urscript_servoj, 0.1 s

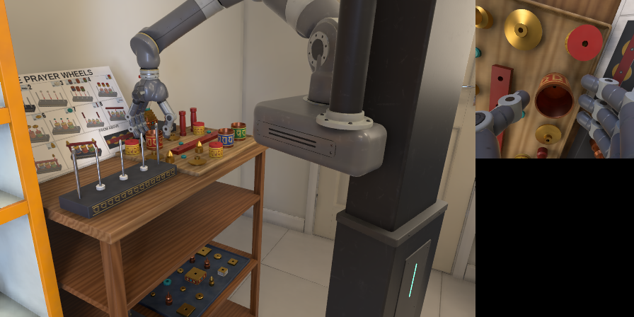R joints 18 60 45 82 -65 68 -12, 690 111 67, 0 0 -100, 85 52 -1, 70, tips 0 -48 176, 30 45 178, 0 45 178, -30 46 178. Torso joints 833. Base. Camera -381 669 396, 71 -62 -34, -65 -76 2
servoj([0.3134, 1.0424, 0.7894, 1.4284, -1.1346, 1.1932, -0.2098])
rq_move(137)
set_thumb([0.000, -0.048, 0.176])
set_index([0.030, 0.045, 0.178])
set_middle([0.000, 0.045, 0.178])
set_ring([-0.030, 0.046, 0.178])
set_torso([0.833])
set_base([0.000, 0.000, 0.0000])

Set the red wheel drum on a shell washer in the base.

servoj([0.3114, 1.0488, 0.7855, 1.4281, -1.1362, 1.1836, -0.2047])
rq_move(138)
set_middle([0.000, 0.044, 0.178])
set_ring([-0.030, 0.046, 0.177])
